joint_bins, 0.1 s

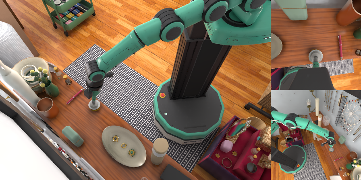R joints 75 94 -3 29 -1 47 -30, 219 -640 18, 6 -22 -97, -71 -70 12, 0. Torso joints 796. Camera 662 -446 918, -49 2 -87, 9 100 -3

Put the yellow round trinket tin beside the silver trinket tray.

128 117 133 138 128 124 128 0 128
